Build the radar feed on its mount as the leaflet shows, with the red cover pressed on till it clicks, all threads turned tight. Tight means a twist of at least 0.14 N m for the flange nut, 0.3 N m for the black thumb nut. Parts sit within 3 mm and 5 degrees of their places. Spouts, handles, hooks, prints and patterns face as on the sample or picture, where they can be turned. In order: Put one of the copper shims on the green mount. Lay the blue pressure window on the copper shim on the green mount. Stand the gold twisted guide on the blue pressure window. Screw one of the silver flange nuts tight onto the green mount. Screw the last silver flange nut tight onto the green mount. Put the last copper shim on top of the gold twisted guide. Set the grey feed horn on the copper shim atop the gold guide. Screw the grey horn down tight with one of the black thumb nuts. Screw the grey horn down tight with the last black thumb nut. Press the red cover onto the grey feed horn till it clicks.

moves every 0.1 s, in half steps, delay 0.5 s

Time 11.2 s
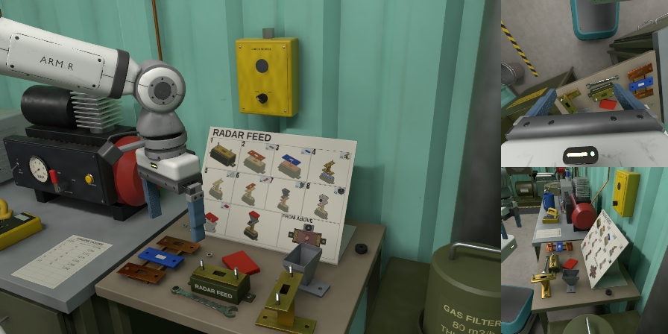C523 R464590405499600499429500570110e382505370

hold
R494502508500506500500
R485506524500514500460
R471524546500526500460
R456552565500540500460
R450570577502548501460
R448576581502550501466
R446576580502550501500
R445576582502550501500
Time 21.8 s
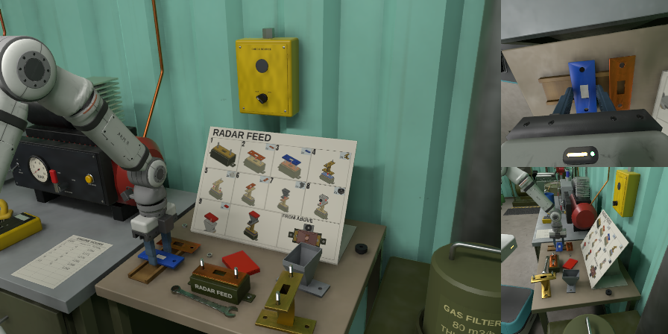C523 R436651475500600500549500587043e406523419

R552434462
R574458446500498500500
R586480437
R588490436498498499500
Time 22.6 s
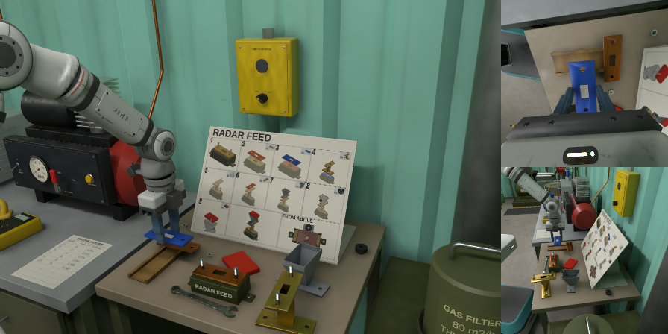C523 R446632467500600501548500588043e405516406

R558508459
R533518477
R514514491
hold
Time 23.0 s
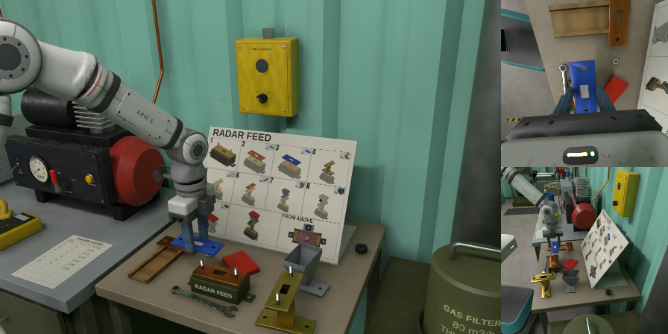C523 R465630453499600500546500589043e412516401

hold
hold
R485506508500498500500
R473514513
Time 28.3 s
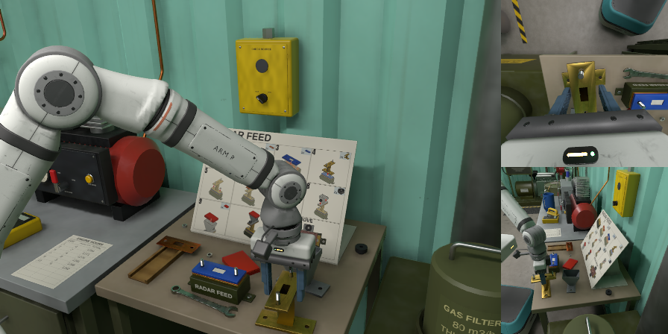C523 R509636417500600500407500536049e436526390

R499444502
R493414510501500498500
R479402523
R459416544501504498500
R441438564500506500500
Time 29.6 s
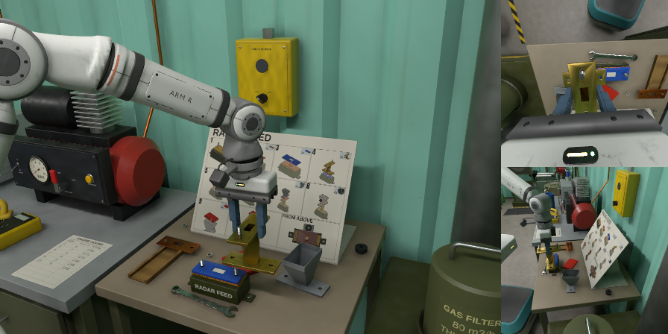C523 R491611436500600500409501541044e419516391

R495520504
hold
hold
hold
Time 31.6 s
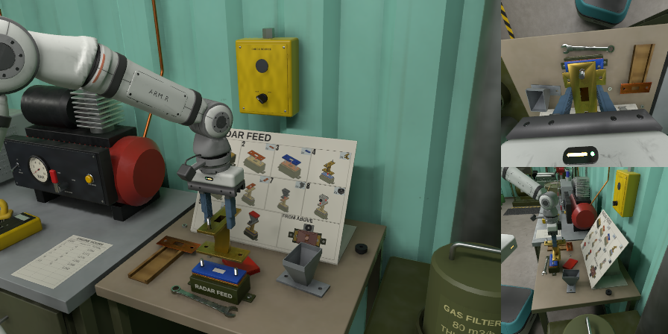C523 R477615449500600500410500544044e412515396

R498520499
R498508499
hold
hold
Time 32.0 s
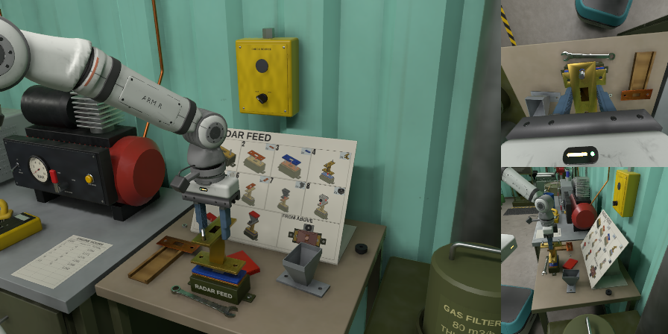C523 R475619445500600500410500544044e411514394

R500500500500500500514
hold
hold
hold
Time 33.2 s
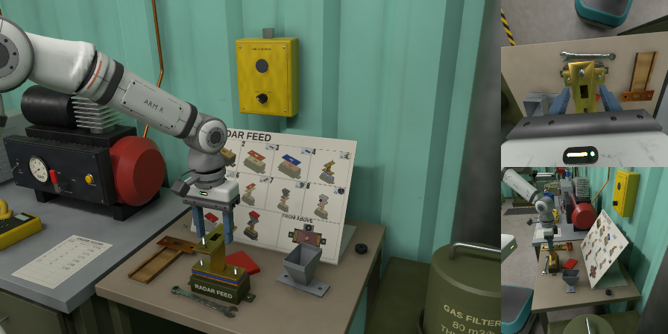C523 R474619445500600500410500544058e412514395

R511542608483528516500
R516554588487520511500
R514570564492514507500
R508582536497508505500
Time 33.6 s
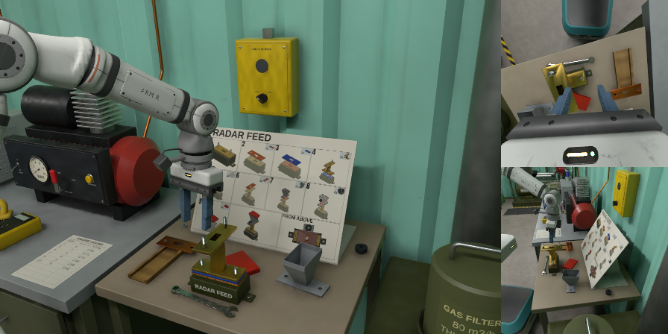C523 R463616454488599488422498563045e411515400

R502586517499504502500
R502580505500502500500
R500566500
R501538498
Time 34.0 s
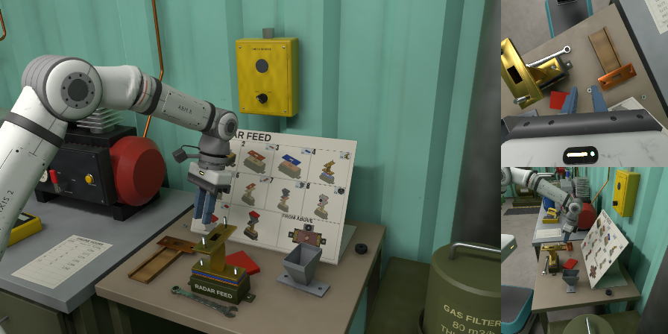C523 R464627475475595479436500577026e423532420

hold
hold
hold
R500512500
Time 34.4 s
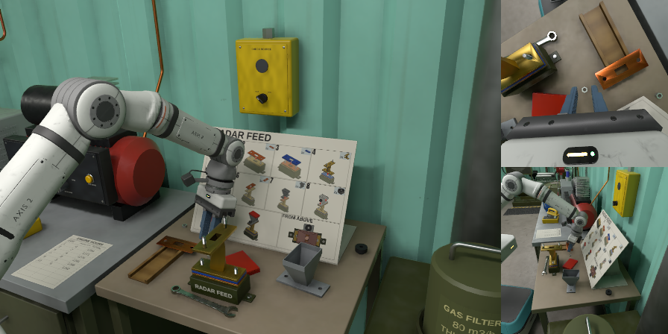C523 R465645479473594478438500579026e429543429

R500522500
R500526500
R499522497500500500474
R499514497
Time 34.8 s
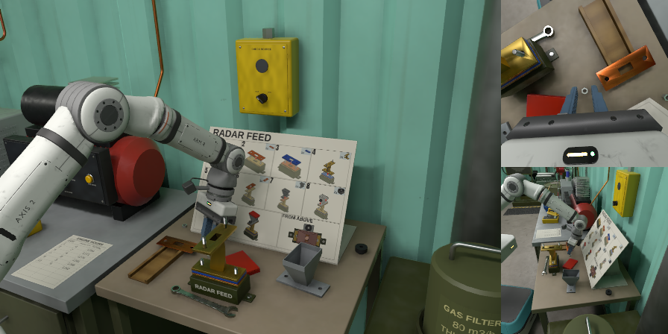C523 R465648478473594479438500579026e430544430

hold
hold
R499500502
hold
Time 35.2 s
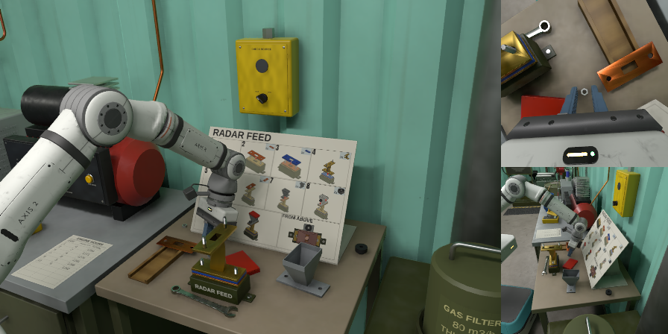C523 R465652478473594479438500579026e430546431

R500494500
R500468500
R500436500
R498404499
R499386497500502500500
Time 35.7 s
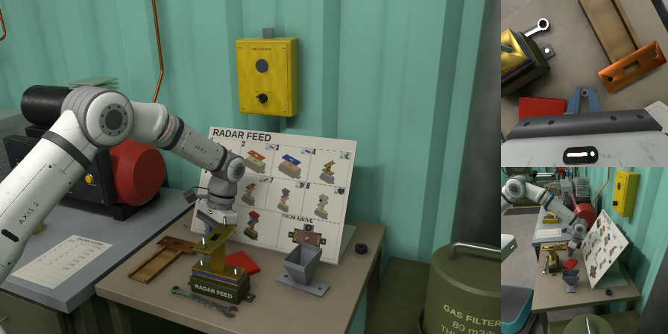C523 R465653478473594479438500579012e431547431

R501380485500504500500
R502388467500510500500
R504414434499520502500
R509442407499530502500
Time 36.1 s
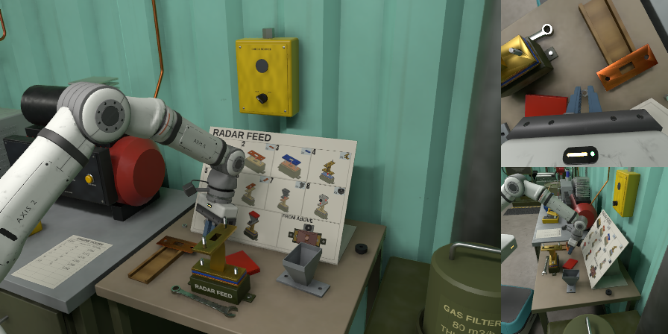C523 R465647478473594479438500579012e429544429

R517470391499538502500
R530484389500542500500
R554492402500546500500
R578494422500548500500
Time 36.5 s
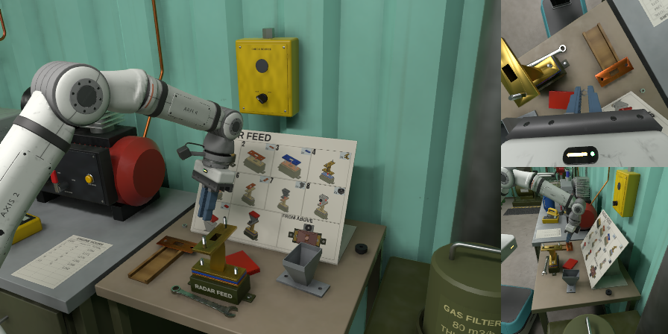C523 R465622475473594480441500581012e424533421

R591512444500544500500
R583532463498538499500
R551560482498526499500
R518578496500512500500
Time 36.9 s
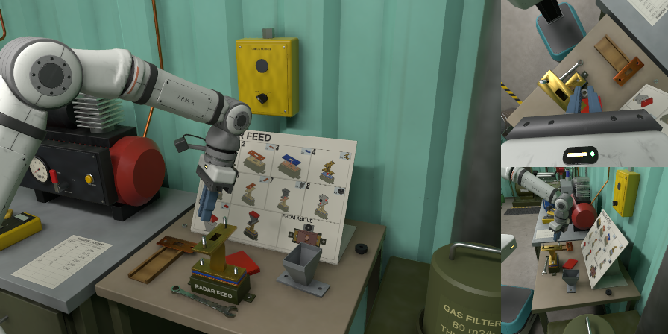C523 R469614454468594488464500593012e422523405

R498578504500504500500
R493564505
R494536503
R495512502
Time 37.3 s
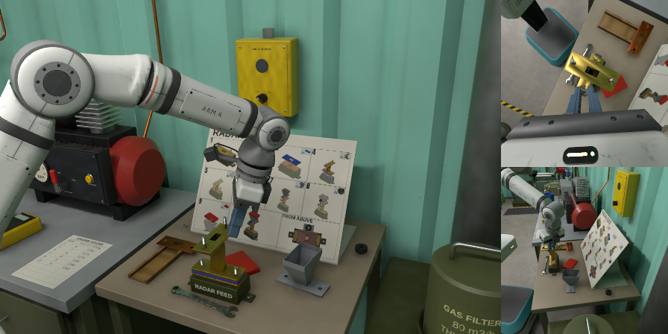C523 R486616440466594499497500600012e431525399

hold
hold
hold
hold
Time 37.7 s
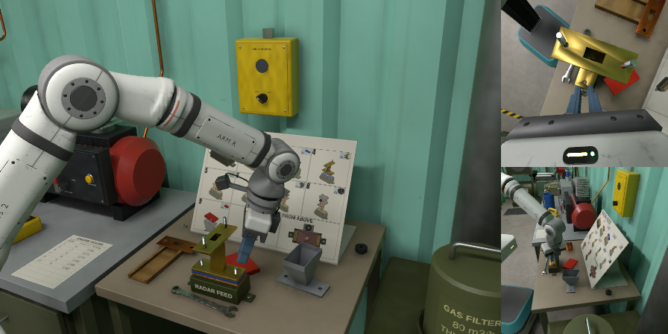C523 R488632440465594501502500600012e437531401

hold
R500498500
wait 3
R487502500
R475504500
R479508500
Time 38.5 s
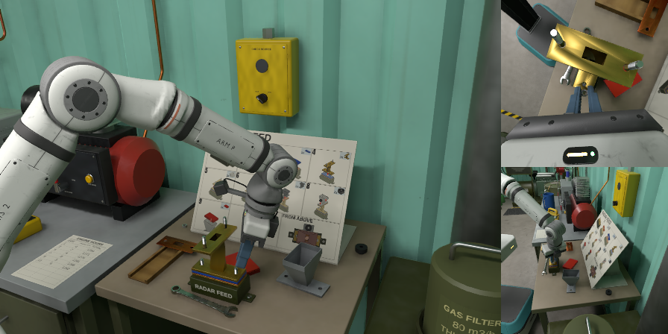C523 R487633440466594501502500600012e437531401

R491510500
R497516501
R497516501500502500500
R500510500500514500500
R499504502500528500500
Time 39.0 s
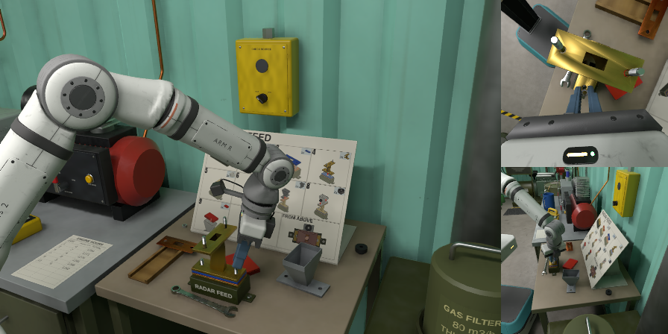C523 R485634440466594501502500600012e436530401

R499500502500534500500
R501500503500536500500
R501500503500536500500
R501500503502536501500
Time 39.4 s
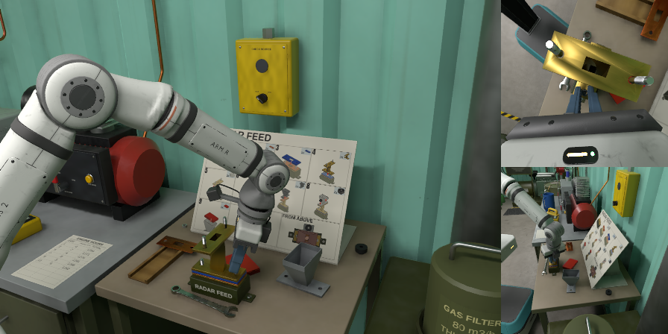C523 R483637441466594501503500600012e436530401

R501500503500534500500
R501500503500532500500
R502500501500520500500
R500500500500508500500
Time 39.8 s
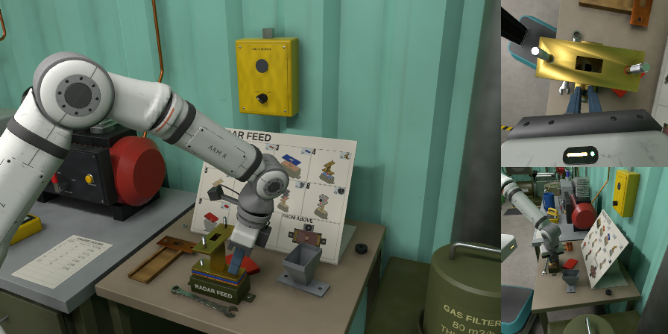C523 R483637441467594508526500597012e436529399

hold
hold
R500500500500498500510
R500500500500500500505
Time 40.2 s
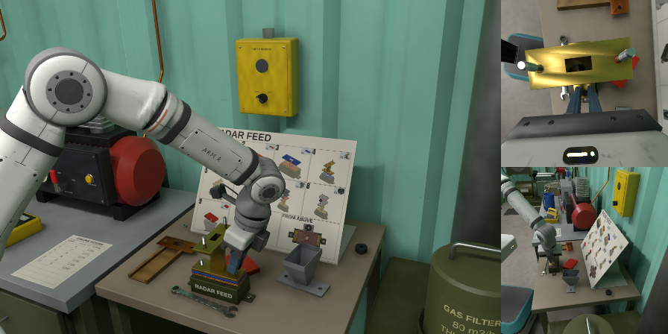C523 R483637441470594517549500587012e434527397

hold
hold
R503500499498496495500
R506500497492492485500
R509500496489488478500
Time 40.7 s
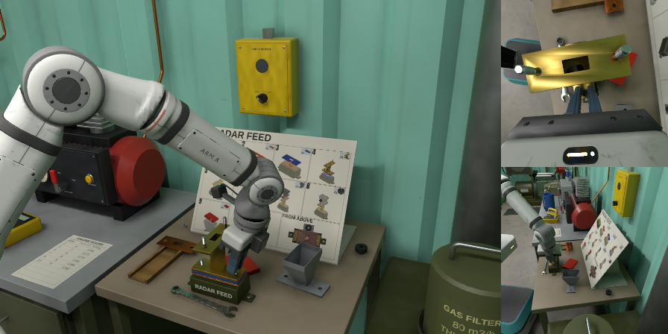C523 R483637441471594518552500585012e434527397

R510500494487488477500
R511500497491492484500
R510500503496496491500
R499500511
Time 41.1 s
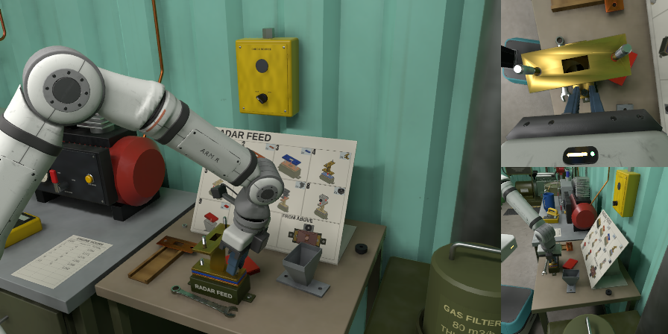C523 R484638441472594517552500586017e434526397

R479500518500500500500
R469500515
R475500505
R500500487
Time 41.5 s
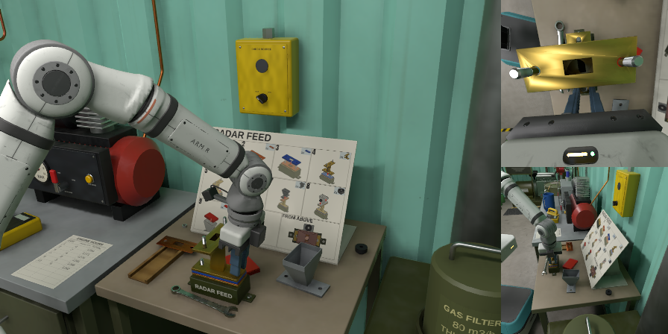C523 R486638440485599508545500589017e430524398

R529500475
R540500480
R529500497
R501498514
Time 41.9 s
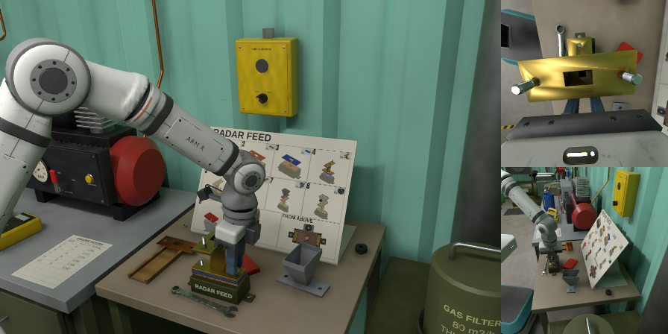C523 R483638442486599506544501590018e428523399

R469500524
R457500520
R468500508
R499500486
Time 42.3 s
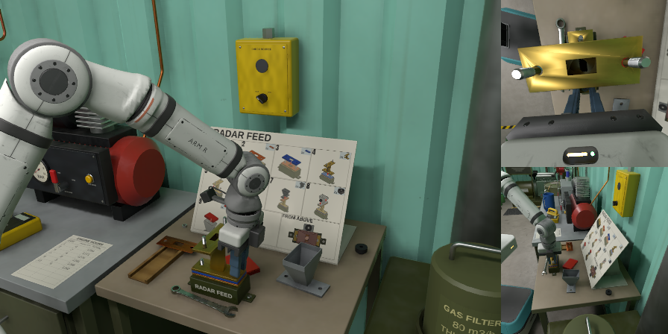C523 R486638439486599507544500590017e430524398

R530500473
R540498480
R530498495
R501498514
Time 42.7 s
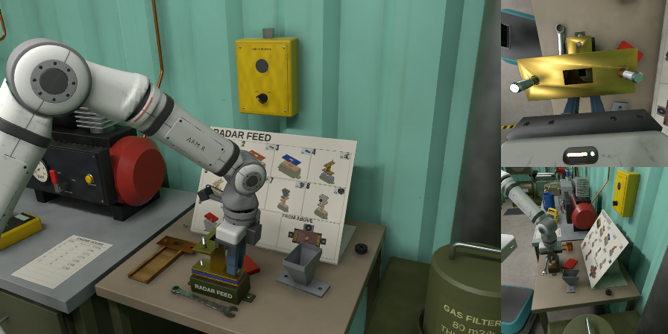C523 R483638442486599506544500590017e428524399

R471502525
R460500520
R469500506
R498500487
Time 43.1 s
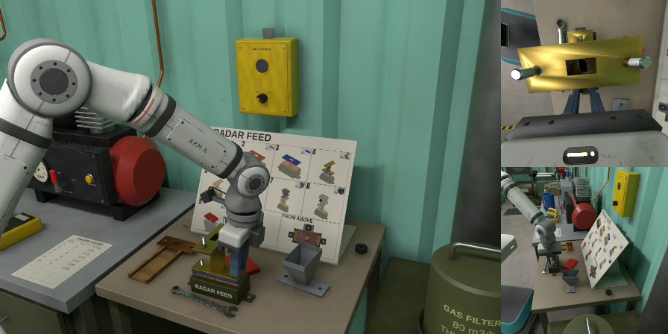C523 R486638439486599507544500590017e430524398

R529500475
R542500481
R530500495
R500498516
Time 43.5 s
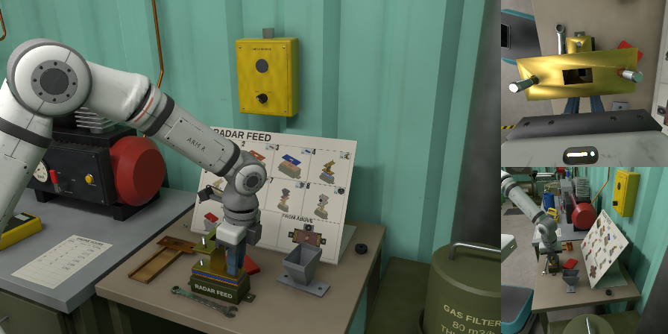C523 R483638442486599506544501590018e428524399

R470500527
R459500521
R469500506
R498498487
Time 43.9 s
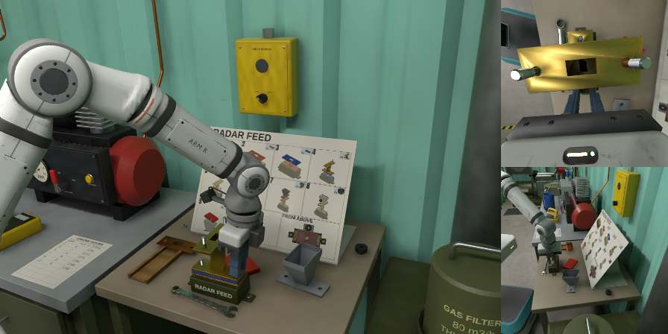C523 R486638439486599507544500590017e430524398

R529498475
R541500479
R530500495
R500498516
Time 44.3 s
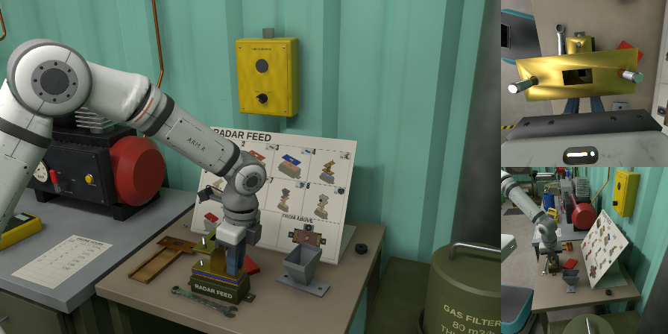C523 R483638442486599506544501590018e428524399

R470500527
R460500520
R469500506
R498500487
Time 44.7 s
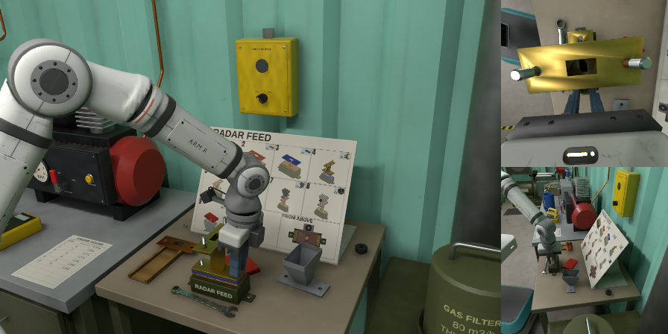C523 R486638439486599507544500590017e430524398

R529500475
R542500481
R530500495
R500498516
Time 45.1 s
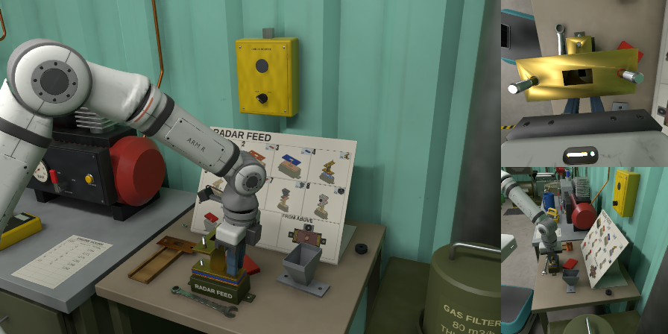C523 R483638442486599506544500590018e428524399

R468500526
R459500521
R469500506
R497500489
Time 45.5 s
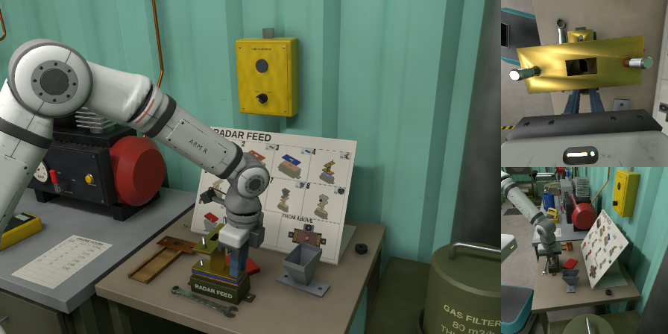C523 R486638439486599507544500590017e430524398

R529500475
R547500475
R548500478
R522498493
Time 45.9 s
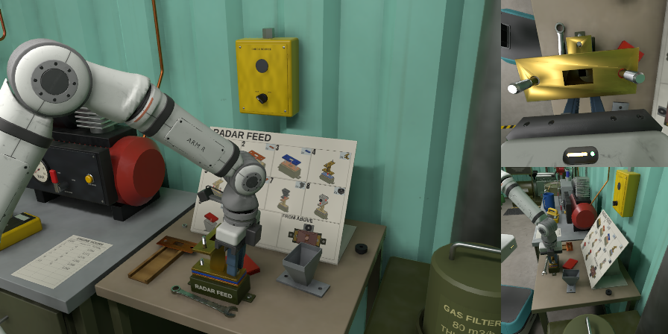C523 R483638442486599506544501590018e428524399

R506498501
hold
hold
hold
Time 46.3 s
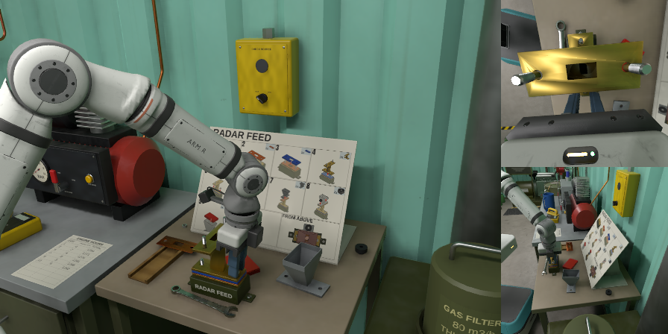C523 R486639439485599508544499590018e430524398

hold
R494500503501482503504
R486500506500464504500
R484500509502454505500
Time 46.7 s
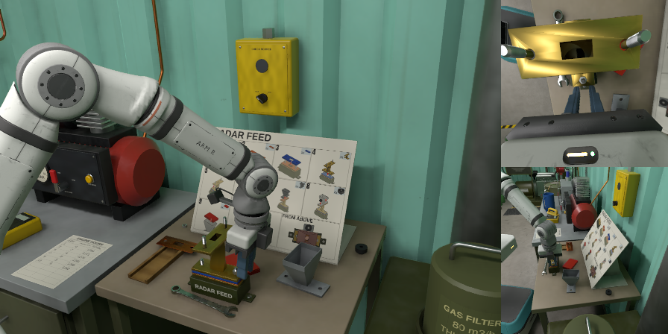C523 R489638438486599507544500590017e432525398

R485500508502454505500
R486500506502456505500
R486500506502462505479
R491500504500476504500
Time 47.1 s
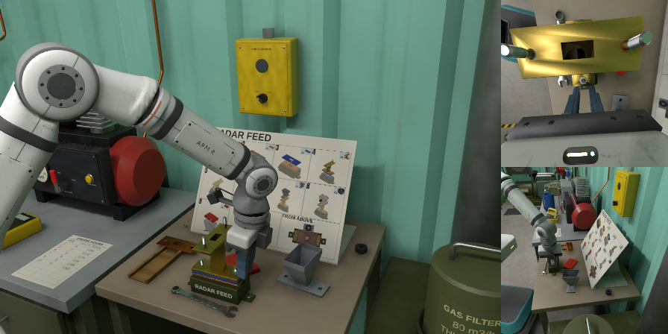C523 R489638438485599507540500592017e432526398

hold
hold
hold
hold
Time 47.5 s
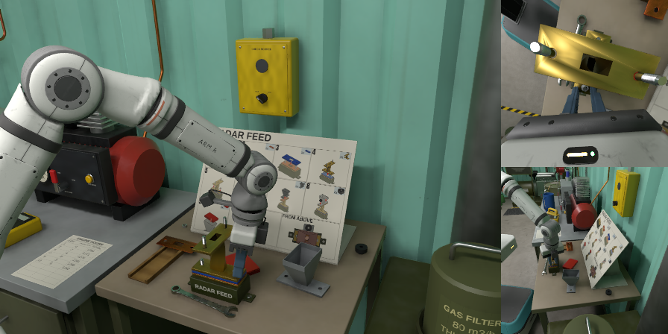C523 R485638440479598502508500600021e432527400

R501498503501504498500
R501498503501520498500
R501498503500536500500
R501498503502546501500
